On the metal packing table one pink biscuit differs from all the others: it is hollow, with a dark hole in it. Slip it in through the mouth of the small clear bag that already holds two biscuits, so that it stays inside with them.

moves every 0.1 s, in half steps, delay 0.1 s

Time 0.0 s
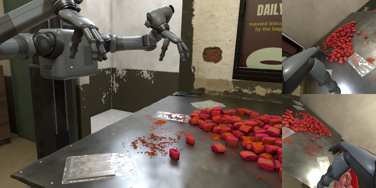C512 R463506423499600500587501451096t517487622i529606624m506607625r482607621e364503435 L544511517501600500412500548096t517513622i529394623m506393625r482393621e518492613

hold
Rm500498500
Rm500481499r501490501
Rm500456486r504458495
Ri500499500m500445464r505437468
Rm500460458r503450449
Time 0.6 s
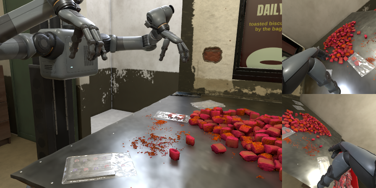C512 R463506423499600500587501451085t517487622i529606624m506572617r485576620e364503435 L544511517501600500412500548096t517513622i529394623m506393625r482393621e518492613

Rm500483470r501478455
hold
Rm500498494r500500492
Ri500499501m500499495
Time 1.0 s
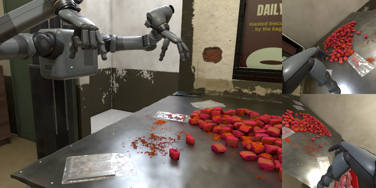C512 R463506423499600500587501451071t517487622i529605624m506544579r487540569e364503435 L544511517501600500412500548096t517513622i529394623m506393625r482393621e518492613

R508506497497498499500t500506502i499489502
R520518494494492499500t500511502i498484502
R535532488492486498500t500512501i499487500
R551546483488480496500t500512500i499491499
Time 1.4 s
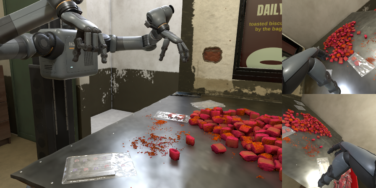C512 R466508422499600497589499455056t517495624i528592626m506543575r487540567e365503435 L544511517501600500412500548096t517513622i529394623m506393625r482393621e518492613

R563558479483474497500t500510500i499490500
R571568476481472496500t500512500i499490500
R576572473479470495500t500511500i500495500
R577572475481468493500t500499500
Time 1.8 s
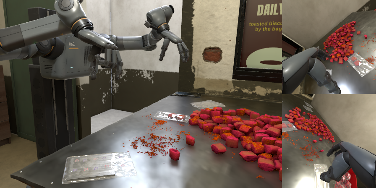C512 R480522417503599486596494473036t517509624i527580625m506543575r487540567e369504433 L544511516501600500412500548096t517513622i529394623m506393625r482393621e518492613

R577572475478468493500t500507500i499490499m500500499r500500499
R576572473478470493500t500499500i500498500m500501500r500501500
R577574475479470495500t500502500
R577574475479470495500t500501499m500500501r500500501
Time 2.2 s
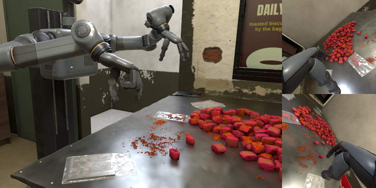C512 R497537410511596473599488497030t517513624i526575625m506544574r487540566e379512432 L544511516501600500412500548096t517513622i529394623m506393625r482393621e518492613

R576574473479470495500
R576574473479468495500t500502500
R570566475481470493500
R560558479482476495500
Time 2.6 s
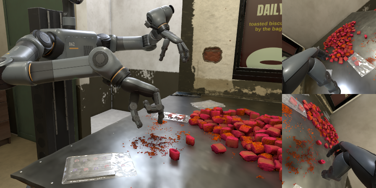C512 R514553404521591463597486522029t517515623i526577625m506544575r487540567e393521433 L544511516501600500412500548096t517513622i529394623m506393625r482393621e518492613

R548546485485480496500
R534532489491486497500
R519518492496492498500
R508506497
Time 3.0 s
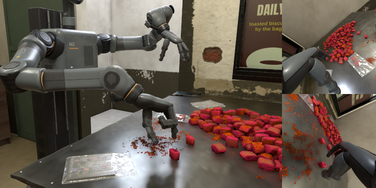C512 R523562401528587459592487536029t517515624i526577625m506544575r487540567e402524435 L544511516501600500412500548096t517513622i529394623m506393625r482393621e518492613

R500502500499500498500
hold
hold
hold
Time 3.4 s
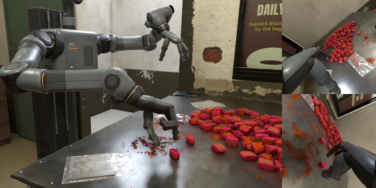C512 R524562401529586459592486537029t517515624i526577625m506544575r487540567e403524436 L544511516500600500412500548096t517513622i529394623m506393625r482393621e518492613

Ri500499500
R502502499t500501500i500498500
R503504498t500509499i499491499m500500498r500500498
R506508498t500503500i500498500m500500499r500500499
R507510496t500507499i499494499
R507508496t500498500i500503500m500500501r500500501
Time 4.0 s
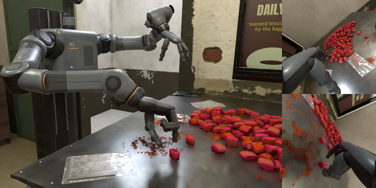C512 R524563400529586459592486537021t517520623i526572625m506544574r487540566e404525436 L544511516501600500412500548096t517513622i529394623m506393625r482393621e518492613

R505508497
R505508497
R505508497
R507508496
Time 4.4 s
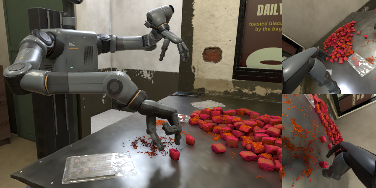C512 R526565399529586459592486537024t517519623i526574624m506544575r487540567e406525437 L544511516501600500412500548096t517513622i529394623m506393625r482393621e518492613

R507508496
R505508497
R505510497
R505508497500498500500
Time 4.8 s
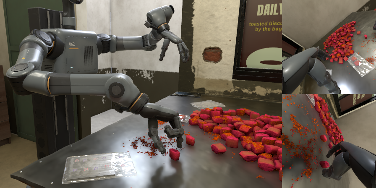C512 R527567398529586459592486537024t517519623i526574624m506544575r487540567e408526437 L544511516501600500412500548096t517513622i529394623m506393625r482393621e518492613

R505508497
R505508497
R505508497
R504506495
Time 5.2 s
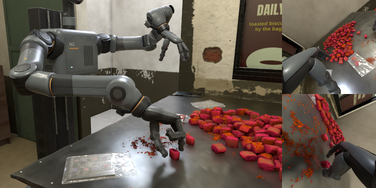C512 R528569398530586459592486537024t517519623i526574624m506544575r487540567e410526438 L544511516501600500412500548096t517513622i529394623m506393625r482393621e518492613

R502508496
R502508496
R502508496
R503508498
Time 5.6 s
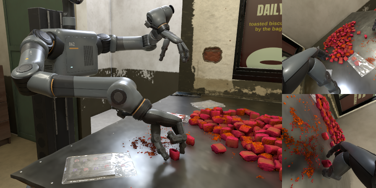C512 R529571397530586459592486537024t517519623i526574624m506544575r487540567e411526438 L544511516501600500412500548096t517513622i529394623m506393625r482393621e518492613

R500500500
hold
hold
R498500501
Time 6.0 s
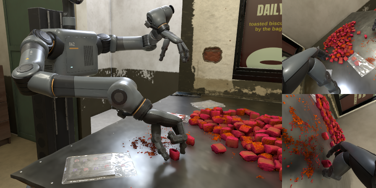C512 R529571397530586459592486537024t517518623i526574624m506544575r487540567e412526438 L544511516500600500412500548096t517513622i529394623m506393625r482393621e518492613

hold
hold
R505494504t500500501
R512488507
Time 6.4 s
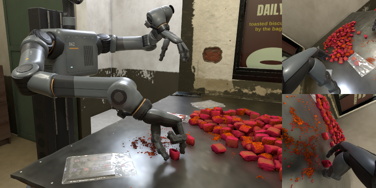C512 R529571397530586459592486537024t517518623i526574624m506544575r487540567e411526438 L544511516500600500412500548096t517513622i529394623m506393625r482393621e518492613

R518486512
R521488513
R522490514t500500499
R518492512
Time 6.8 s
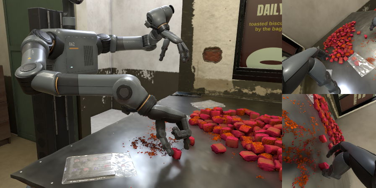C512 R533568399530586459592486537024t517518624i526574624m506544575r487540567e414526439 L544511517501600500412500548096t517513622i529394623m506393625r482393621e518492613

R504496507
R491500504
R488502501
hold
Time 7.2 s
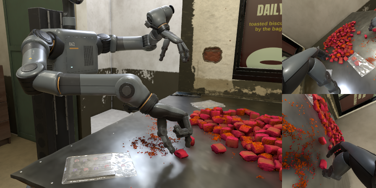C512 R533568401530586459592486537024t517518623i526574624m506544575r487540567e415526439 L544511517500600500412500548096t517513622i529394623m506393625r482393621e518492613

hold
hold
hold
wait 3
R496504505488504493500t500504500i500496500
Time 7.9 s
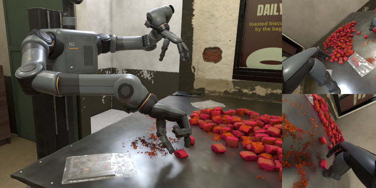C512 R533568401530586459592486537024t517518623i526574624m506544575r487540567e414526439 L544511516501600500412500548096t517513622i529394623m506393625r482393621e518492613

R495510511475506488500
R495512511471506486500t500504500
R497510509472506483500t500503500i500497500
R497512507472506483500t500503500i500497500
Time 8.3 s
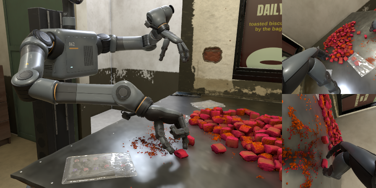C512 R533569402535575444592484536019t517522623i526571624m506544575r487540567e409532441 L544511516500600500412500548096t517513622i529394623m506393625r482393621e518492613

R497514507474506486500t500503500i500497500
R498510504482504491500t500503500i500497500
Rt500503500i500497500
Rt500503500i500497500
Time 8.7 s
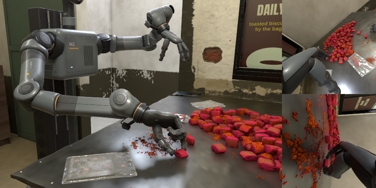C512 R532571403539562432592482536013t517525623i525567624m506544575r487540567e407543448 L544511516500600500412500548096t517513622i529394623m506393625r482393621e518492613

R500500500t500504500i500497500
Ri500497500
Rt500501500i500499500
Rt501504499i500496499m500500498r500500498
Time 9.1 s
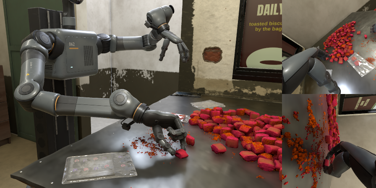C512 R532571403539562432592482536010t517528624i525565625m506544575r487540567e407543448 L544511516501600500412500548096t517513622i529394623m506393625r482393621e518492613

Rt501505498i500495498m500500497r500500497
Rt501506498i500493498m500500497r500500497
Rm500500497r500500497
Rm500500497r500500497
Rt501506499m500500497r500500497
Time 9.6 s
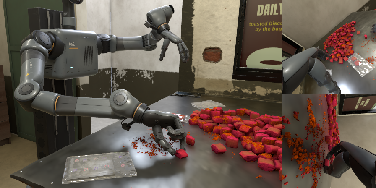C512 R532571403539562432592482536009t517528623i525564624m506544571r487540563e407543448 L544511516500600500412500548096t517513622i529394623m506393625r482393621e518492613

Rm500500497r500500497
hold
Rm500500497r500501498
hold
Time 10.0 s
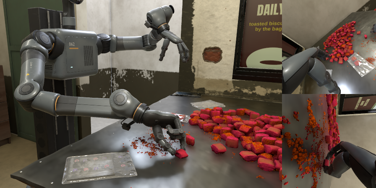C512 R532571403539562432592482536009t517528623i525564624m506544568r487540560e407543448 L544511516501600500412500548096t517513622i529394623m506393625r482393621e518492613

hold
hold
hold
R498484504501498502500
R498466511501496502500
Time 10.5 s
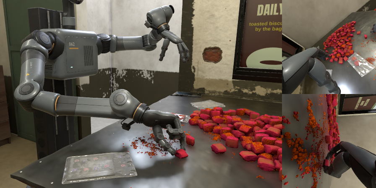C512 R532571403539562432592482536009t517528623i525564624m506544565r487541558e407543448 L544511516500600500412500548096t517513622i529394623m506393625r482393621e518492613

R493448526503492501500
R490444546504488502500
R484458569504484502500
R478478589502480503500
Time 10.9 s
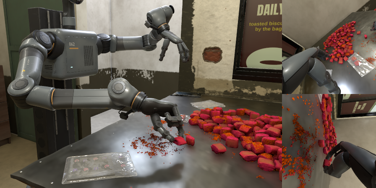C512 R531561408542564435590482541009t517528623i525564624m506544565r487541558e403538443 L544511516500600500412500548096t517513622i529394623m506393625r482393621e518492613

R474494597503480505500
R476496601505480504500
R477500602505480504500
R476500603503480505500
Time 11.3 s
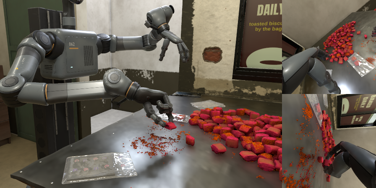C512 R526558429549566444583483553009t517528623i525564624m506544565r487541558e395537442 L544511516500600500412500548096t517513622i529394623m506393625r482393621e518492613

R477500602503482505500
R477502602505482504500
R477500602505480504500
R477500602505480504500
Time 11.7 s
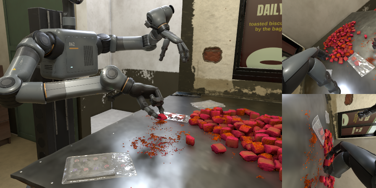C512 R521558452554569453575484564009t517528623i525564624m506544565r487541558e391538442 L544511516500600500412500548096t517513622i529394623m506393625r482393621e518492613

R476500601505480504500
R476502601505480504500
R478506599502482503500
R478514597502482503500
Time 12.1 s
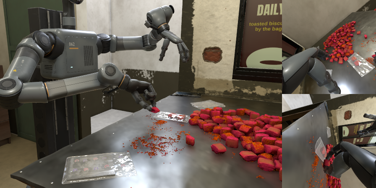C512 R516559475559572464566484574009t517528623i525564624m506544565r487541558e391539443 L544511516500600500412500548096t517513622i529394623m506393625r482393621e518492613

R480522586502484503500
R484526569501486502500
R487524549500490500500
R492518532502494499500
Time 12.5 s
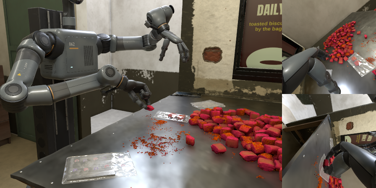C512 R512563493561574471557484581009t517528623i525564624m506544565r487541558e392544447 L544511517500600500412500548096t517513622i529394623m506393625r482393621e518492613

R497510514
hold
R500500500
R500500500
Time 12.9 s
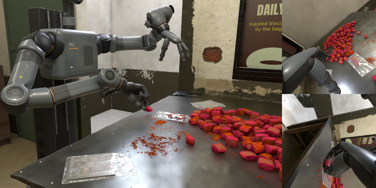C512 R511565498562574474555483582009t517528623i525564624m506544565r487541558e392546448 L544511516500600500412500548096t517513622i529394623m506393625r482393621e518492613

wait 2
R504506499498500497500
R506514498494500492500
R511520498493500486500
R517520496492500484500
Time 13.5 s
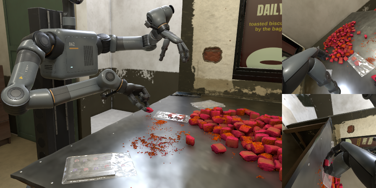C512 R512567498564571472554484582009t517528623i525564624m506544565r487541558e392547450 L544511516500600500412500548096t517513622i529394623m506393625r482393621e518492613

R520514494494500487500
R522508490496500491500
R524502489496500491500
R524500489496500493500
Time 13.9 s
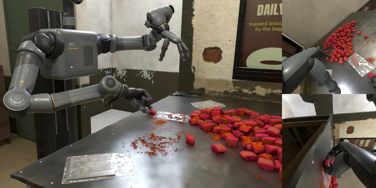C512 R516570496571564469552482583009t517528623i525564624m506544565r487541558e391551453 L544511517501600500412500548096t517513622i529394623m506393625r482393621e518492613

R521500488497500495500
R521500488498500494500
R519500489497500492500
R519500492496500493500
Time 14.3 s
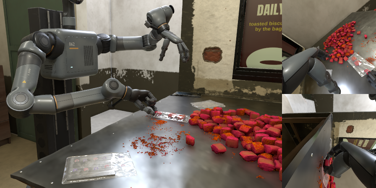C512 R521570494574559468551482584009t517528623i525564624m506544565r487541558e393552454 L544511517501600500412500548096t517513622i529394623m506393625r482393621e518492613

R517502493497500495500
R516502492498500494500
R516500492497500492500
R514500493497500495500
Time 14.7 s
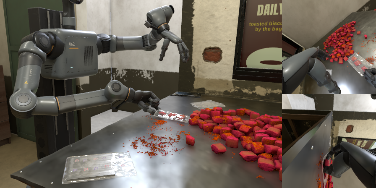C512 R525570492577555466550481584009t517528623i525564624m506544565r487541558e395553456 L544511517501600500412500548096t517513622i529394623m506393625r482393621e518492613

R509500496498500497500
hold
R499500498
hold
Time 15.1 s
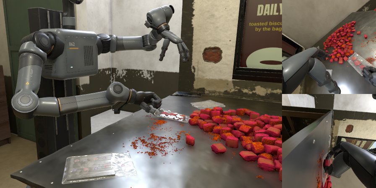C512 R528570491578552466550481585009t517528623i525564624m506544565r487541558e396554457 L544511516500600500412500548096t517513622i529394623m506393625r482393621e518492613

hold
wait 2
Rt501505499i500495499r500501500
Rt501501500i500499500m500500504r500500503
R500498500t500497500i500503500m500499507r500498506
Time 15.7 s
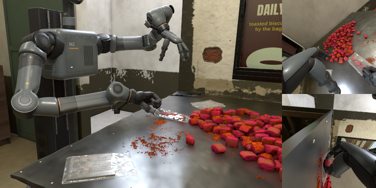C512 R527570491578552466550481585009t517528623i525564625m506544566r487542559e396554457 L544511516500600500412500548096t517513622i529394623m506393625r482393621e518492613

Rt500496500i500504500m500499508r500498507
Rt500496500i500504500m500501506r500499505
Rm500501503
Rt500499500
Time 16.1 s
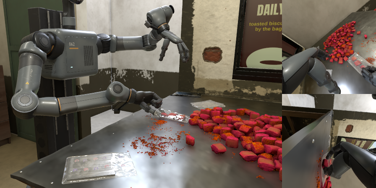C512 R527570491578552466550481585015t517524623i525568625m506543574r487540566e396554456 L544511516500600500412500548096t517513622i529394623m506393625r482393621e518492613

hold
R495498503
R484496508
R476496511501500502500
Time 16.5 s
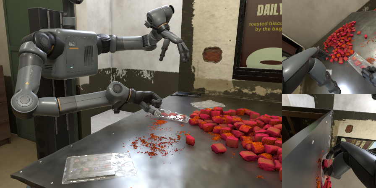C512 R527569491578552466550481585016t517524623i525569625m506544575r487540566e396554457 L544511516500600500412500548096t517513622i529394623m506393625r482393621e518492613

R473496513t501502500i500498500
R471496515t501506499i500494499m500500497r500501498
R473496513t500500501i500500501m500501500r500501500
R472492505501500502500i500502501m500500501r500500501
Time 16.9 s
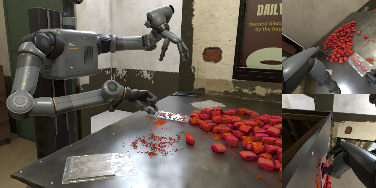C512 R521568494578553466550481584011t517527623i525565624m506544573r487540565e391554457 L544511516500600500412500548096t517513622i529394623m506393625r482393621e518492613

R468486492503500505500
R467476469503500508500t500499500i500501500
R468464442504500509500
R469456425505500511500
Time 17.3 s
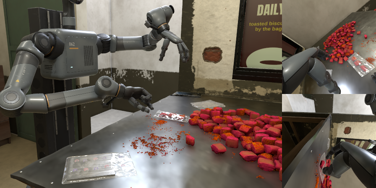C512 R514564490575557467551482584015t517524624i525568625m506544575r487540567e386550453 L544511517500600500412500548096t517513622i529394623m506393625r482393621e518492613

R467452416506500513500
R469454422506500513500
R472460430505500511500
R476468444504500507500
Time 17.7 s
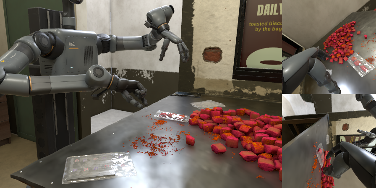C512 R507555472570565469553482583015t517524624i525568625m506544575r487540567e379529438 L544511516500600500412500548096t517513622i529394623m506393625r482393621e518492613

R485476460503500505500
R492486477
R496496491
hold
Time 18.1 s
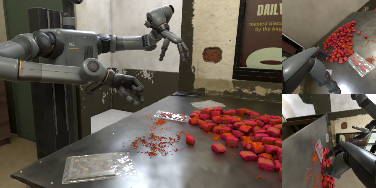C512 R503551465568567471553482583015t517524624i525568625m506544575r487540567e375513433 L544511516501600500412500548096t517513622i529394623m506393625r482393621e518492613

hold
hold
hold
hold
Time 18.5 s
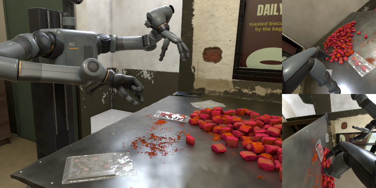C512 R503551465568567471553482583015t517524624i525568625m506544575r487540567e374513433 L544511517501600500412500548096t517513622i529394623m506393625r482393621e518492613

hold
hold
hold
hold
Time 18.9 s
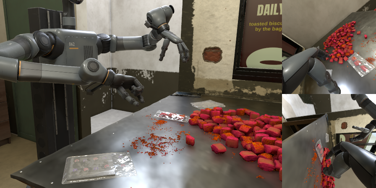C512 R503551465568567471553483583015t517524624i525568625m506544575r487540567e374513433 L544511517501600500412500548096t517513622i529394623m506393625r482393621e518492613

done
